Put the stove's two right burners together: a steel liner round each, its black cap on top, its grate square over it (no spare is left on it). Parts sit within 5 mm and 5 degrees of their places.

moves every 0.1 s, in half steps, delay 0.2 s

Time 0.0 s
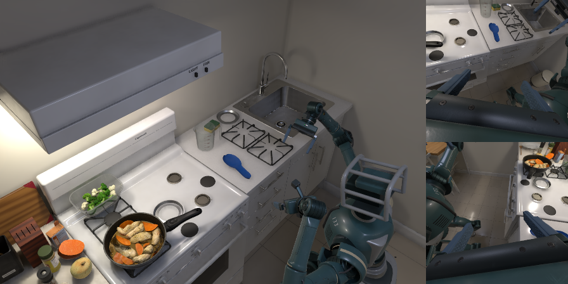C540 R599769555453561436413481545110e674792601 L577763468484568571598501522110e566780384

hold
R500496500 L500496500
R500488500e500488500 L500488500e500488500
R500476500e502474501 L500476500e500474500
R500464500e502462501 L500464500e501464498
R500456500e498458499 L500456500e500458503
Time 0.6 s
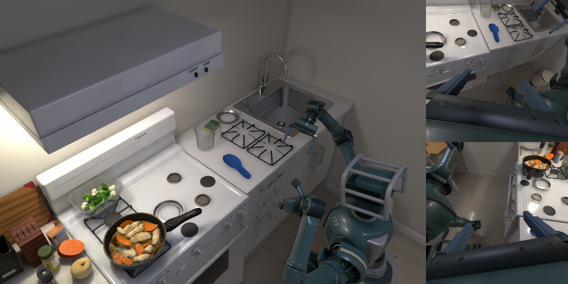C540 R599767555453561436413481545110e674791601 L577760468484568571598501522110e566779384

R500452500e494456498 L500452500e499456504
R500454500e496458499 L500454500e499456504
R500458500e500460500 L500458500e500460500
R500460500e500460500 L500460500e500460500
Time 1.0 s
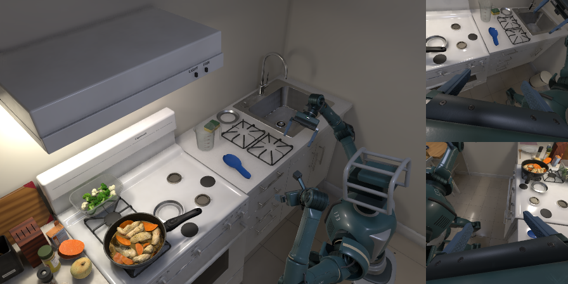C540 R599757556453561436413481545110e673782600 L577750468484568571598500522110e566770385

R500464500e502462501 L500464500e500462497
R500460500e500460500 L500460500e500460500
R500460500e500460500 L500460500e500460500
R500462500e500462500 L500462500e500462500
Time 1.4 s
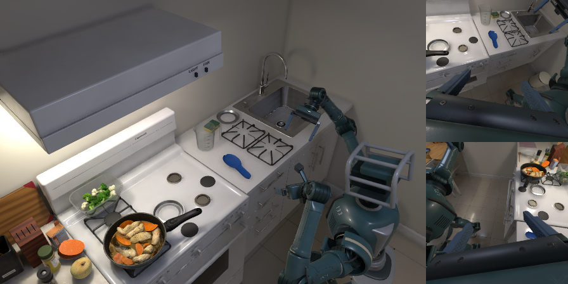C540 R599748556453561436413481545110e673773600 L577741468484568571598501522110e566761385

R500462500e500462500 L500462500e501462498
R500462500e500462500 L500462500e500462500
R500462500e500462500 L500462500e500462500
R500464500e502462501 L500464500e500462500
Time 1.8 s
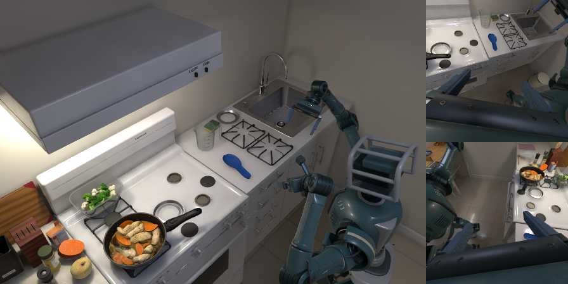C540 R599739556453561436413481545110e673764600 L577733468484568571598501522110e566752385

R500462500e500460500 L500462500e500462500
R500464500e500462500 L500464500e501462498
R500470500e504466501 L500472500e501468496
R500484500e506480502 L500484500e501480493
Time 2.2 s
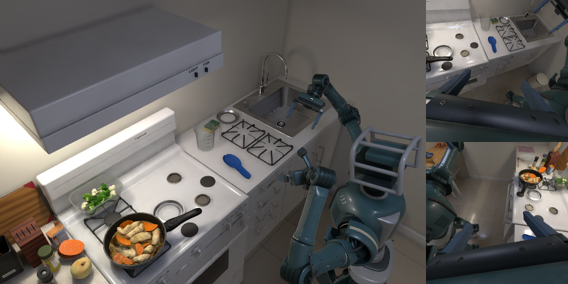C540 R599731556453561436413481545110e673755600 L577724468484568571598501522110e566744385

hold
hold
hold
hold
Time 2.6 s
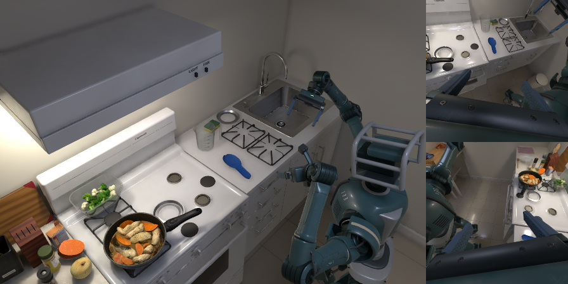C540 R599728555453561436413480545110e674751601 L577721468484568571598501522110e566739384

hold
B506501504
B518502511
B531503519
B542505527
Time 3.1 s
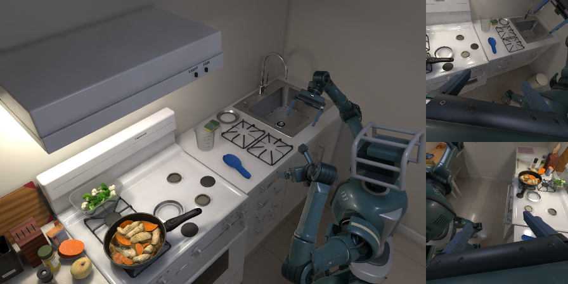C540 R599728555453561435413480545110e673751601 L577721468483568571597501522110e566739384

B552506533
B557507536
B560508538
B560508538
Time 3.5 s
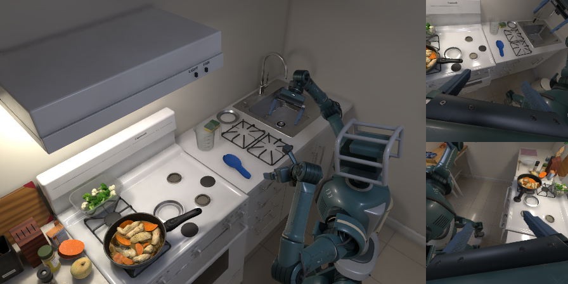C540 R576728557459561432410480538110e646751608 L560721468478568569595501530110e556739383

R498500499 B555507535
B548506531
B540505526
B528503518
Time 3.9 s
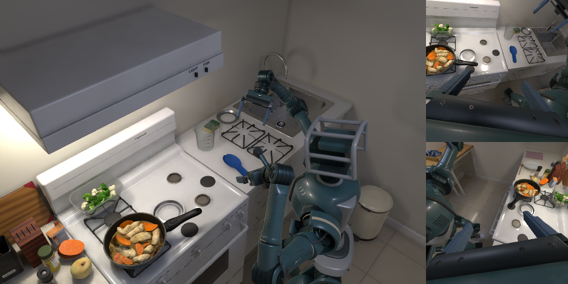C540 R540728555467561428406481527110e605751614 L535722465470569566591500541110e542739380

B516501510
hold
hold
hold
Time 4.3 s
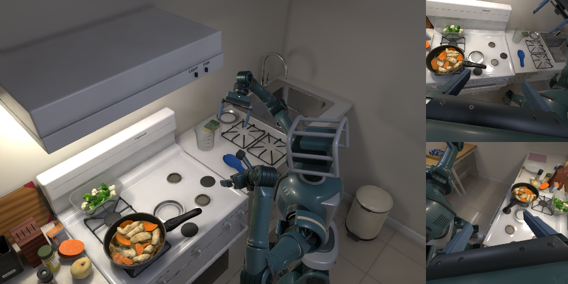C540 R522728552472561426404481521110e584751615 L523722463466569565589500546110e535739378

hold
hold
L500500500
hold
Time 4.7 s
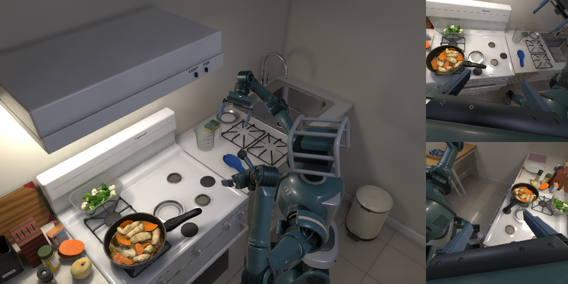C540 R524728553471561426404480521110e584751615 L524721463466568565589501546110e535739378

hold
hold
R501512521504506498460
R499526546508512496460
R500540570511518493460
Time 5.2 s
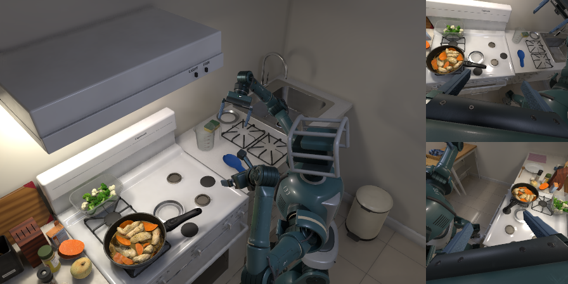C540 R523728553471561426404481521110e584751615 L524721463466568565589501546110e535739378

R501550585513522493460
R502554594513522493460
R500556595513520493460
R500556592513520493460
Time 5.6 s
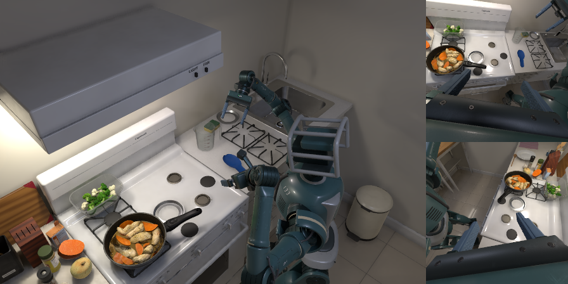C540 R523736567465567435407482532077e591754618 L524721463466568565589501546110e535739378

R501558591513520493460
R503556589513522493463
R502556587515524491500
R502554584518528491500
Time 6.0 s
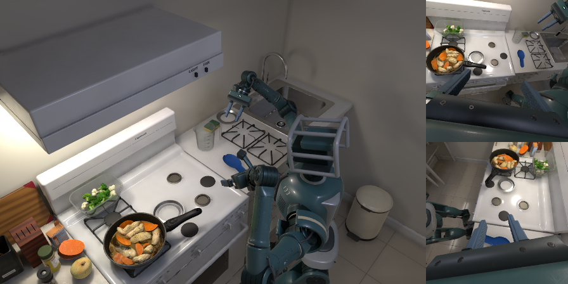C540 R523748588459575448412483545041e600759621 L524721463466568565589501546110e535739378

R501554585519530489500
R502556587519530489500
R503560589519528489500
R504562591518528491500
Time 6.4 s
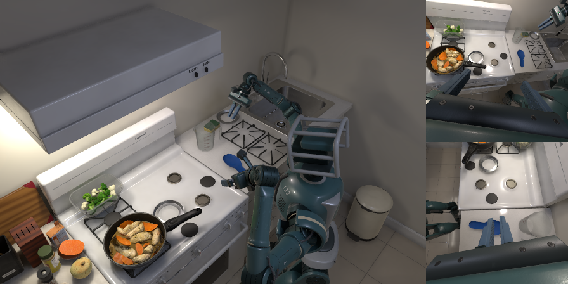C540 R524760607456583467422483560013e607762621 L524721463466568565589501546110e535739378

R506562592518528491500
R504564593519528489500
R505562589520528491500
R505560586519530492500
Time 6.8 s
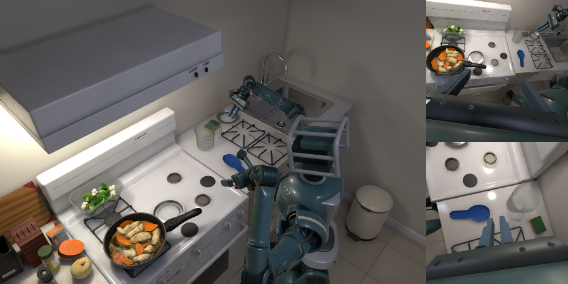C540 R524774627457590488435479573013e611764622 L524721463466568565589501546110e535739378

R505558583518530491500e503500497
R505558583519528489500
R505558583518526491500
R506562582516524493500
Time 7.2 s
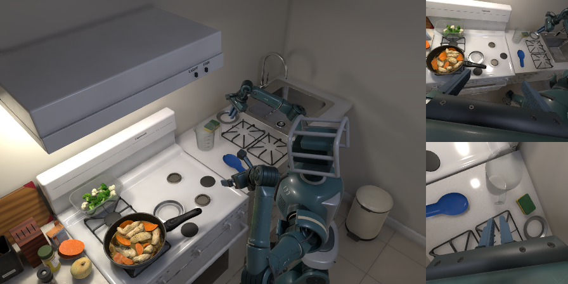C540 R525788647464593509451472582013e612765622 L524721463466568565589501546110e535739378

R506562585515522494500
R506562585513522493500
R506564585513522493500
R506564582515522494500
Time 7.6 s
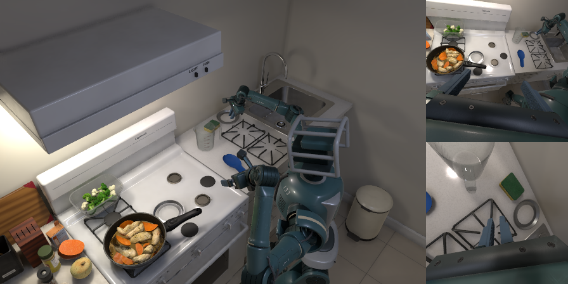C540 R527801665473592527465465587013e609767622 L524721463466568565589501546110e535739378

R506564582516524493500
R504556572513522493500
R502544558512518494500
R504532539511512496500
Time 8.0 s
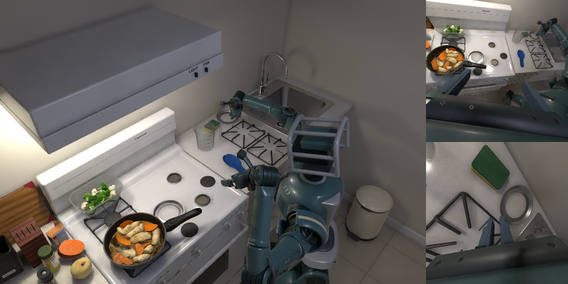C540 R528816684484590540478457588013e600770621 L524721463466568565589501546110e535739378

R502518522507506498500
R500510513503504500500
R498506506
hold
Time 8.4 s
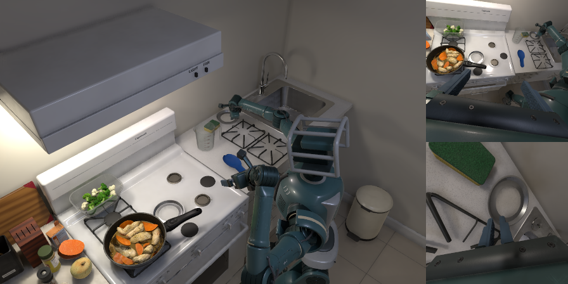C540 R529823694491588548484452586013e592773619 L524721463466568565589501546110e535739378

hold
hold
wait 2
R495522496
R489544494
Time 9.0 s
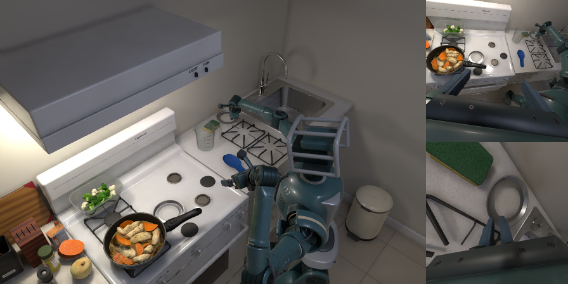C540 R529824695492587548485451586013e590773619 L524721463466568565589501546110e535739378

R488548498
R493544505
R495534509
R497522510
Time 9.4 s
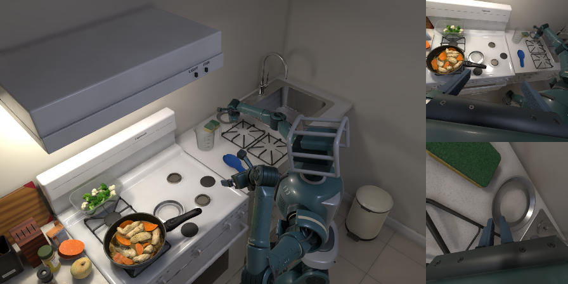C540 R527832694492587548485452586013e588776618 L524721463466568565589501546110e535739378

R498514509
R499508504
R500506503
hold
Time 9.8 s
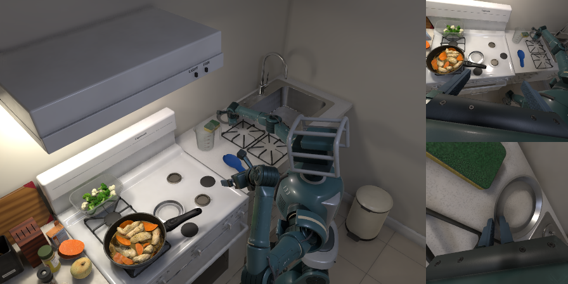C540 R526837696492588548485452586013e583778616 L524721463466568565589501546110e535739378

hold
R500506503501502498487
hold
R499504502500500500500
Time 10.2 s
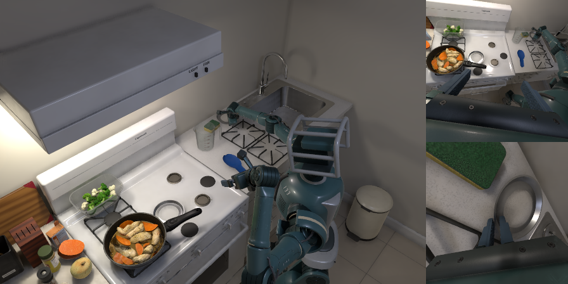C540 R526837696492588547486452586012e582778616 L524721462466568565589501546110e535739378

hold
hold
hold
R500480500
R501456498
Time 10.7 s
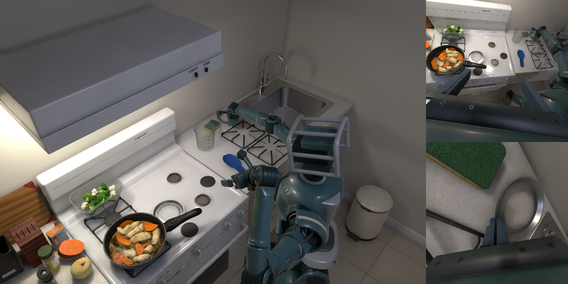C540 R526838696492588548486452586002e582779616 L524721463466568565589501546110e535739378

R511448486500496500500
R521456471500492500500
R534474455500488500500
R542490441500482500500
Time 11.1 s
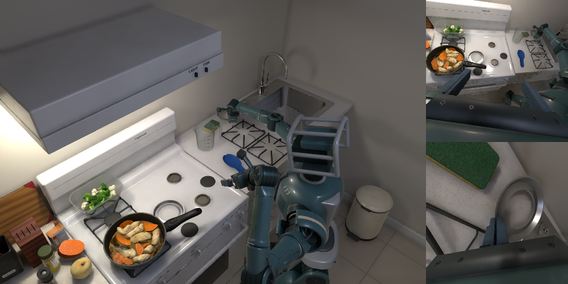C540 R527830695492588548484452586002e587775618 L524721463466568565589501546110e535739378

R552498426500478500500
R558500415497476500500
R561500411497476500500
R558500408498474499500
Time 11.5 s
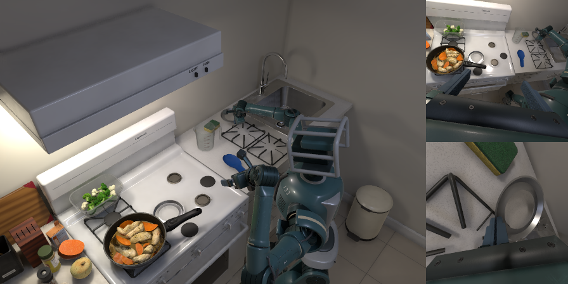C540 R536826682486587547474451583002e611772622 L524721463466569565589501546110e535739378

R551496405498472499500e590482480
R543494399497472500500e585486474
R530490396499470502500
R514486393500470500500
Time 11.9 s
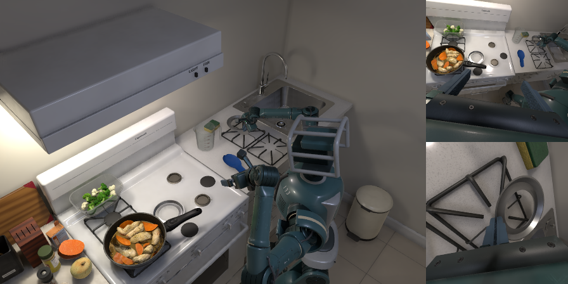C540 R549826662477587543458451576002e633766618 L524721463466569565589501546110e535739378

R495484391498470499500
R477480394498470499500
R462478397500470500500
R447478403500472500500
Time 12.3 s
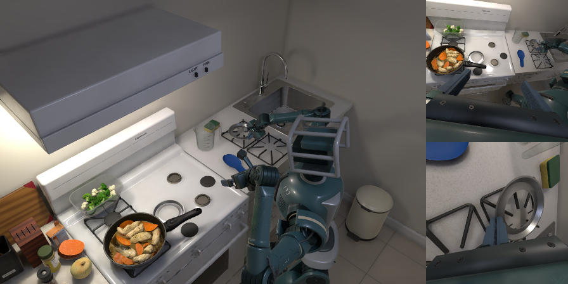C540 R552823639468587537442452565002e644764614 L524721463466568565589501546110e535739378

R436482410499474502500
R427486416499476502500
R420492420500476500500
R418498426500474500500
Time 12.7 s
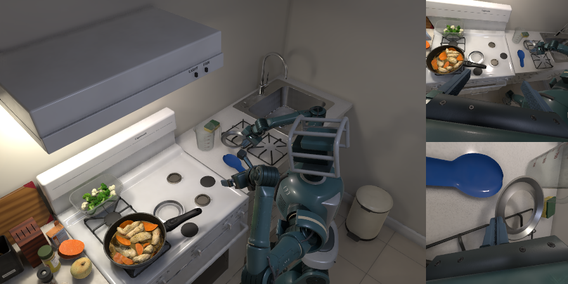C540 R542818618461588529429452552002e637765617 L524721463466568565589501546110e535739378

R414502431500474500500
R410506433502474501500e400516509
R409510437500472503500
R408510439500472503500
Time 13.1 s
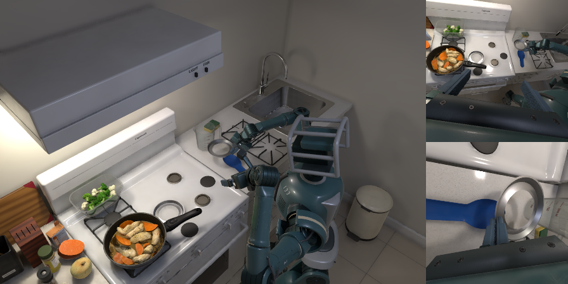C540 R524818601457588521421452537002e616770622 L524721463466568565589501546110e535739378

R408514442500474500500
R406516445500474500500
R406518448499474502500
R408520449500474503500
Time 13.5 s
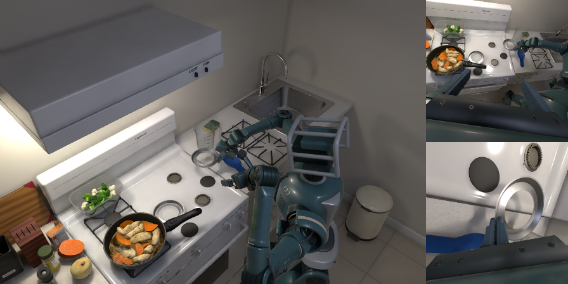C540 R504820587453588512415452520002e594773620 L524721463466568564589501546110e535739378

R414520454502476501500e425510465
R422518460502478501500e434508465
R438512468500484503500e450508470
R461510481499490502500e469504481
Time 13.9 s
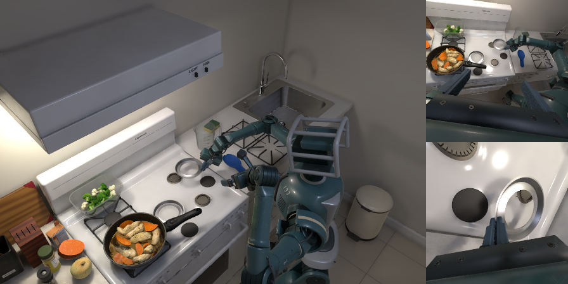C540 R483825575452588502412452503002e574777613 L524721463466568564589501546110e535739378

R479504491
R490502497499498502500
R496500499
hold
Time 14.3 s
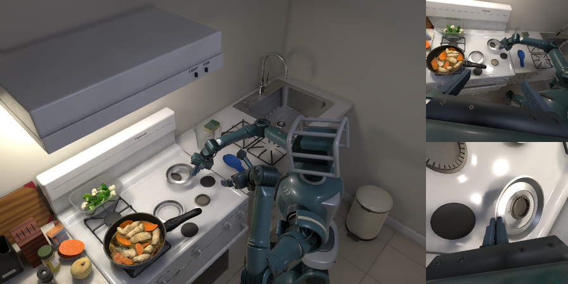C540 R473827570452588498412452496002e566778607 L524721463466568565589501546110e535739378

hold
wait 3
R482506506
R467514512
R463520514
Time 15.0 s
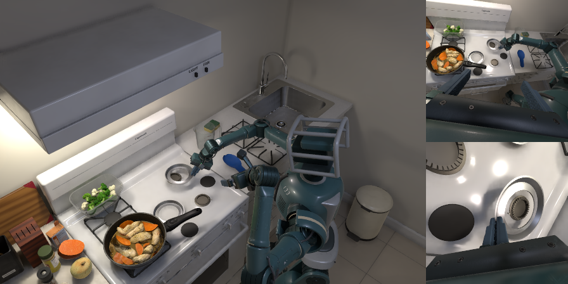C540 R473827570452588497413452495002e566778607 L524721463466568565589501546110e535739378

R467522512502500501500
R479524507
R492524504
R499520502
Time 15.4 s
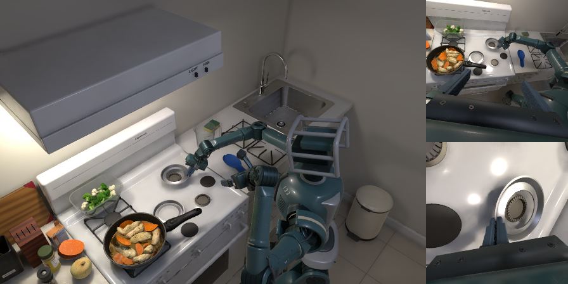C540 R465831573452588497412452495002e561780604 L524721463466568565589501546110e535739378

R500518500
R500512500
R500506500
hold
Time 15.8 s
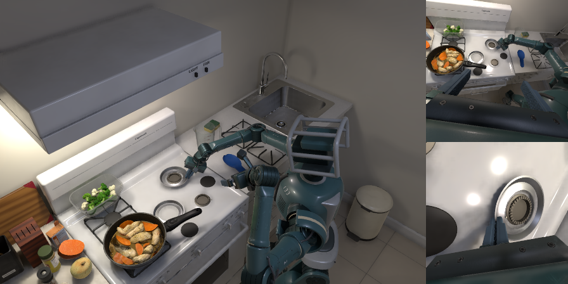C540 R464836573452588498413452495002e560782602 L524721463466568565589501546110e535739378

R500504500500500500511
hold
hold
hold
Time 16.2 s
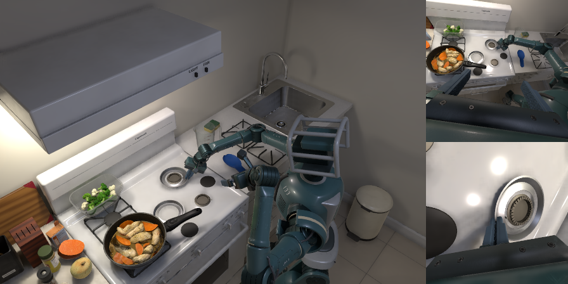C540 R464837573451587497413451495006e561782602 L524721463466568565589501546110e535739378

hold
hold
R516488503
R526468500
R521454486500496500500
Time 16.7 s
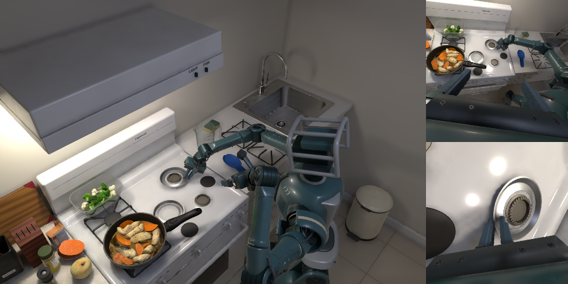C540 R464836573451587497413451495013e560782602 L524721463466568565589501546110e535739378

R515458466500490500500
R502468437500486500500
R492478411500480497500
R487484398500476497500
